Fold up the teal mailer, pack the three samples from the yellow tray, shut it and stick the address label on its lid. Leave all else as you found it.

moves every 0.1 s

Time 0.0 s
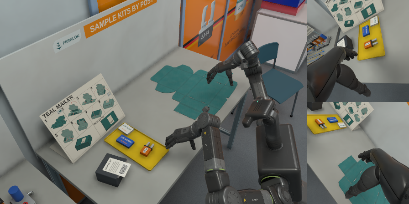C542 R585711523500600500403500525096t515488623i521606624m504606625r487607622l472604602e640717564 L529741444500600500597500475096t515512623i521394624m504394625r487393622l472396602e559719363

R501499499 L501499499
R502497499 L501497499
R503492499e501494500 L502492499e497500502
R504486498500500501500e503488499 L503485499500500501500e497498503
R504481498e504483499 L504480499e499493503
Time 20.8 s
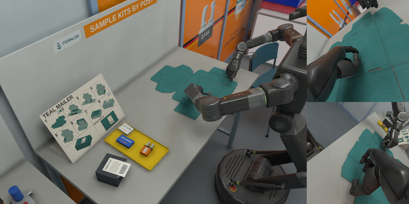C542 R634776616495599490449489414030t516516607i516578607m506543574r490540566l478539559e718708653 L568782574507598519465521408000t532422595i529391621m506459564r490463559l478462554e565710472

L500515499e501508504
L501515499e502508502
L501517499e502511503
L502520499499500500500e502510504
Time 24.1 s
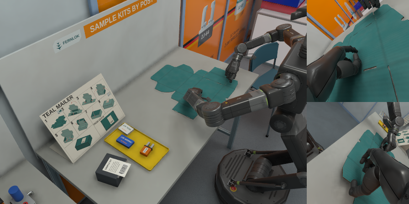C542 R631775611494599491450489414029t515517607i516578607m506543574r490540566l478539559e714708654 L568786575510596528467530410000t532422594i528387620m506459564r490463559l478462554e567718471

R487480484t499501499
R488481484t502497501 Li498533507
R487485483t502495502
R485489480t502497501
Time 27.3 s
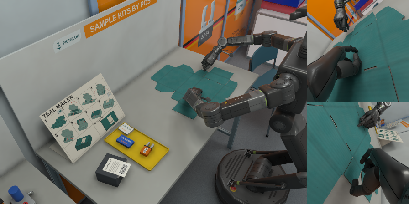C542 R591776647458590512455490411029t516516607i516578607m506543574r490540566l478539559e692717650 L568786575510595528467530410000t532422594i529388620m506459564r490463559l478462554e567718471

hold
hold
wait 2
R499501501
R498502502
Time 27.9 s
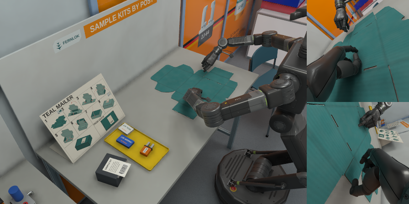C542 R591776647457590512455491411029t516516607i516578607m506543574r490540566l478539559e692717650 L568786575510596528467530410000t532422594i529387620m506459564r490463559l478462554e567718471

R498502503 Li497534507
hold
hold
hold
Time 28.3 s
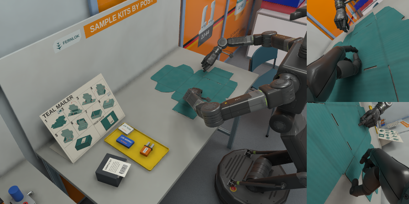C542 R591777648457590512455491411029t516516607i516578607m506543574r490540566l478539559e691717649 L568786575510596528467530410000t532422594i529387620m506459564r490463559l478462554e567718471

R499480501
R499459501
R501447500499500497500e504471508
R506451496497500494500e503471507
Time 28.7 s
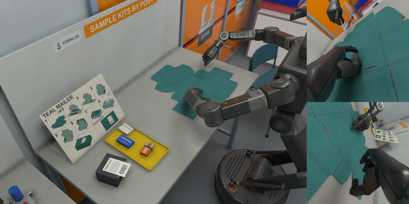C542 R591761647459591511455491411029t516516607i516578607m506543574r490540566l478539559e693711651 L568786575510596528467530410000t532422594i529387620m506459564r490463559l478462554e567718471

R517462489495501492500e512477507
R529477481495501490500e521484507
R538491476494500489500e527488507 Li497535507
R541500474494500490500
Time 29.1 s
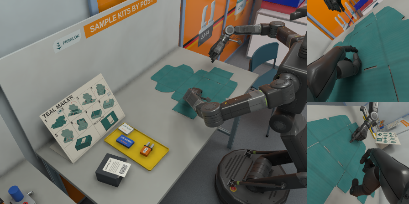C542 R604753638471596504453490412029t516516607i516578607m506543574r490540566l478539559e700703654 L568786575510595528467530410000t532422594i529387620m506459564r490463559l478462554e567718471

R542505474494500490500
R541505474494500489500
R541506474494500489500
R541507473494500489500e524498500 Li496535506
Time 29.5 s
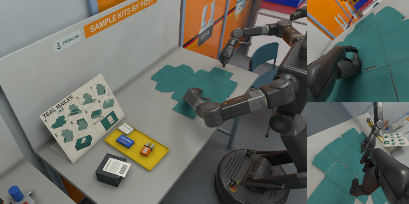C542 R621755626484599497451489413029t516516607i516578607m506543574r490540566l478539559e712702655 L568786575510596528467530410000t532422594i529387620m506459564r490463559l478462554e567718471

R538513475494500490500e523497500
R534522478495500491500
R522535486497500494500 Li497534506
R510542493
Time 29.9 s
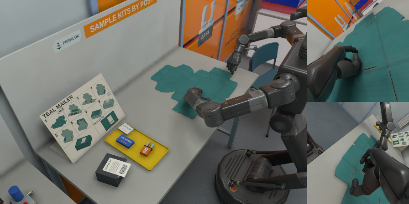C542 R634765617494599491450489414029t516516607i516578607m506543574r490540566l478539559e719703654 L568786575510595528467530410000t532422594i528388620m506459564r490463559l478462554e567718472

R502542498
R499535500
R498520501 Li498533506
R498508501
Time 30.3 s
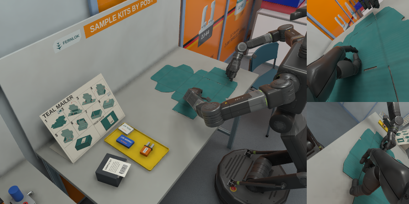C542 R634777617494599491450489414029t516516607i516578607m506543574r490540566l478539559e718709653 L568786575510595528467530410000t532422594i529388620m506459564r490463559l478462554e567718471

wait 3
Li498532506
hold
hold
R498508496499502500500 Li498532507
R497517492499504500500
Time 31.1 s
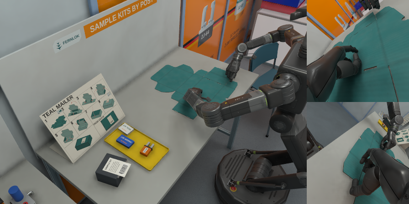C542 R634779616494599490449488415029t516516607i516578607m506543574r490540566l478539559e718709653 L568786575510596528467530410000t532422594i529387620m506459564r490463559l478462554e567718472

R498520493 Li498532507
R498515497
R496508498
R495505495e492500500
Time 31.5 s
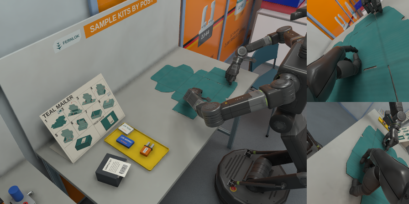C542 R633783614494599491447489416030t517516607i516578607m506543574r490540566l478539559e717712653 L568786575510596528467529410000t532422594i529387620m506459564r490463559l478462554e567718472

R492505491t499499500
R491504488t499500500 Li498533507
R491501488 Li498533507
R492497489t498504499
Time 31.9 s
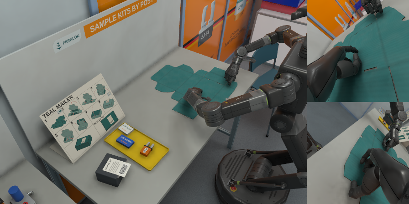C542 R632782613494599492446490416035t518511608i516578607m506543574r490540566l478539559e715711653 L568785575510596528467530410000t532422594i529389621m506459564r490463559l478462554e567718472

R492491489t497506498 Li498532506
R492485491t496508498
R492483493t495509496
R492484493t494510496
